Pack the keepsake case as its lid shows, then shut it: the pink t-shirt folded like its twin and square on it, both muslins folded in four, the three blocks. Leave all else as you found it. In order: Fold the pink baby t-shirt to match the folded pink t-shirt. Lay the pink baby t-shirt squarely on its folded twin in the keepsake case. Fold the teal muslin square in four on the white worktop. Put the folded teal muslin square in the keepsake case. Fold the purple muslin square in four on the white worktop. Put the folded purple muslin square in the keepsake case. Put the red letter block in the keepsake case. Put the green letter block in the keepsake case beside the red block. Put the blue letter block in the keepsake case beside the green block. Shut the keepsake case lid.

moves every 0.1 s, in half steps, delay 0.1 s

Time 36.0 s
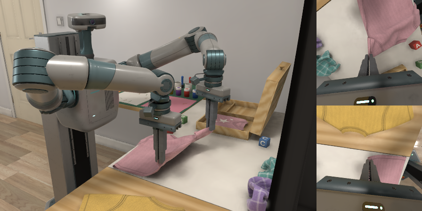C520 R502622450500600500415500552003e426537417 L552614493500600500439500579005e546538577

R535516484 L542518481498506499500
R535516484 L540518480
R535516484 L539518482498504499500
R534514485 L539518482500504500500
R534514485 L538518483500506500500
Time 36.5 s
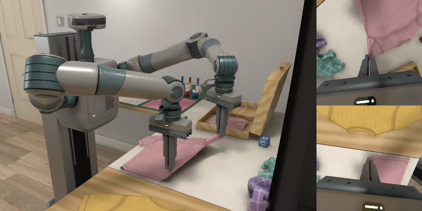C520 R510626446500600501415500552003e432541418 L561618489500600500442500582005e547544572

R534514485 L539518482
R534514485e533512510 L538516483498504499500
R534514485 L538516483498504499500
R532512484 L535516484500506497500
R531512486 L535518484
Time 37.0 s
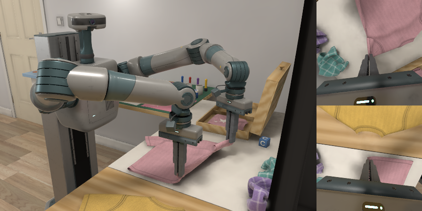C520 R517629442500600501415500552003e437543420 L569622484500600500445500583005e547550566

R531512486 L535516484500504497500
R531510486 L535516484498504499500
R531510486 L532516484500506500500
R528510486 L531514486
R520506490 L520510490
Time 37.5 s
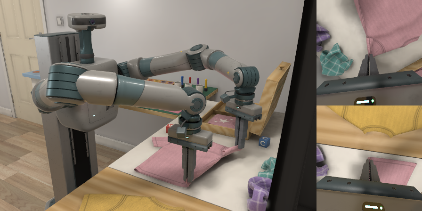C520 R524632438500600501415500552003e443547421 L577626480500600500448500586005e545556559

hold
hold
hold
hold
hold
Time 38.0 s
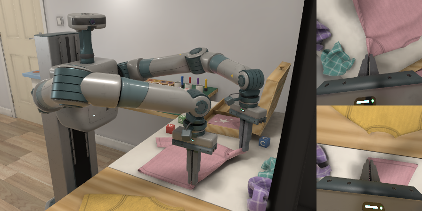C520 R526633437500600500415500552003e444547421 L579627479500600500449500586005e544557558

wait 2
R499496502 L490480507500492500500
R500494503 L480462513500484500500
L472450517498478499500e500462520
R500492503 L467452520498476499500e500458520
L466460522500476500500
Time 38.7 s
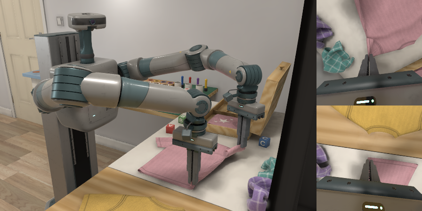C520 R526632437500600500415500552003e444547422 L575622481501600500441501581005e545550562

R499494502 L463466520499474502500
R499494502 L462472521499472502500
L459476524499470502500
R498494503 L455478526500468500500
R498494503 L454482528502468501500
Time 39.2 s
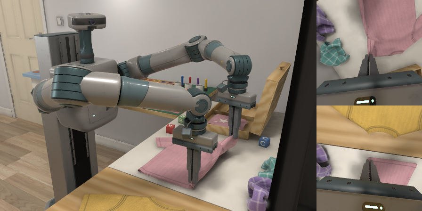C520 R526632437500600500415500552003e444547422 L567615485501600499426501567005e545543569

R495494504 L451486528502468501500
L451490528499468502500
R495496504 L451496528499468502500
R495498504 L450502530499468502500
R495498504 L450510530500470500500e499480522
